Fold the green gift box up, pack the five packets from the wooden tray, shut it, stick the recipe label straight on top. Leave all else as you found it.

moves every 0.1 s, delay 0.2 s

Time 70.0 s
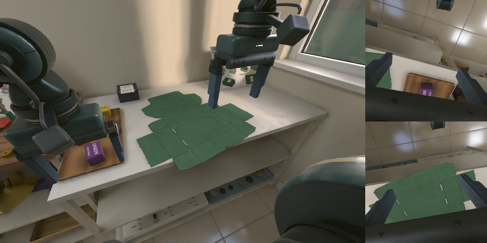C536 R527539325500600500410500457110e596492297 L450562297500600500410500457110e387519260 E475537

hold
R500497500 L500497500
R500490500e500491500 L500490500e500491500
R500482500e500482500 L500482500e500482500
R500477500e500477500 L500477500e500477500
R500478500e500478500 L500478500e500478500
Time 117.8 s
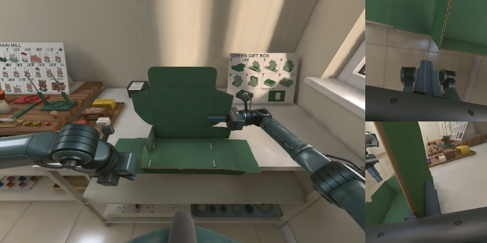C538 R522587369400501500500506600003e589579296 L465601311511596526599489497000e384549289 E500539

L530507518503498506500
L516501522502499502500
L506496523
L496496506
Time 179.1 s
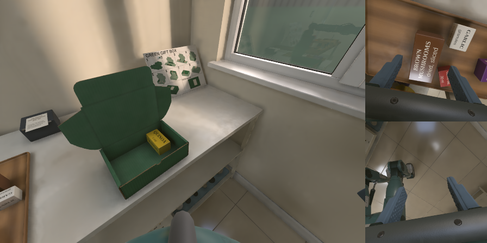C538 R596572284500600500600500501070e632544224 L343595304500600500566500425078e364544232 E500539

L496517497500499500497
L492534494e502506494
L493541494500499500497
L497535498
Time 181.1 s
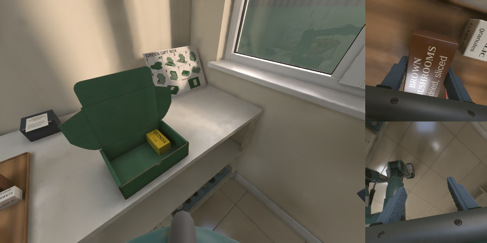C538 R596572284500600500600500501070e632544224 L341612302500600500567500426058e364545231 E500539

L500500500500500500497
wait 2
L500477500
L503455499500501500500
L517452497500505500500
L534462494499511500500e502508489
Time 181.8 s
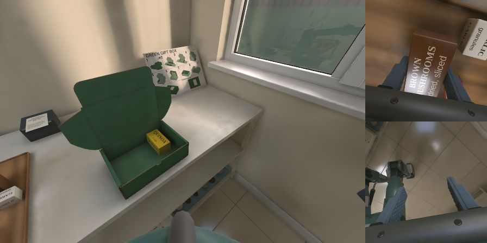C538 R596572284500600500600500501070e632544224 L341609302500600500567500426056e364545231 E500539

L549476492499516500500e502509489
L558488490500520500500e503509488
L562494489499521499500e502506491
L564494490499521499500e501503498
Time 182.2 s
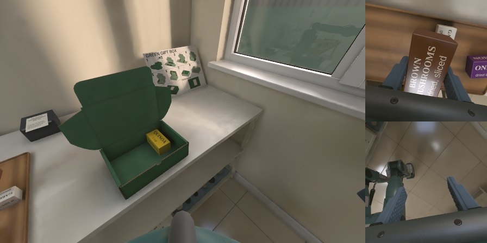C538 R596572284500600500600500501070e632544224 L357592300499600500553500415056e365549225 E500539

L564494489498521498500
L564494490498521497500
L564495491497522497500
L565495495497522498500
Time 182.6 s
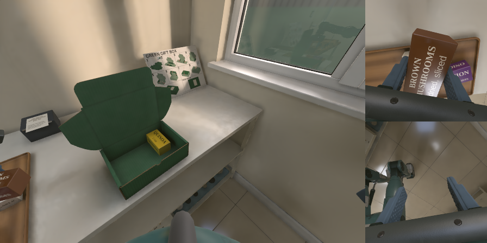C538 R596573284500600500600500501070e632544224 L384589295501600499525499403056e365549226 E500539

L564495504498523498500
L561496515499524498500
L556498529500523499500
L550499539502523499500
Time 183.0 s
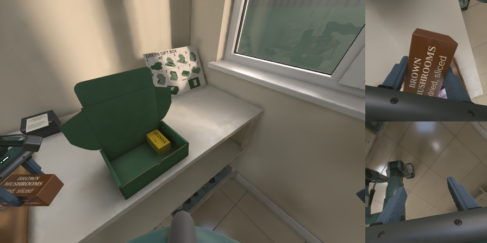C538 R596573284500600500600500501070e632544224 L407587295501600496497496400056e363542237 E500539

L546500546503522499500e525468566
L544500549503521500500
L543500551502521500500
L543501551501522499500
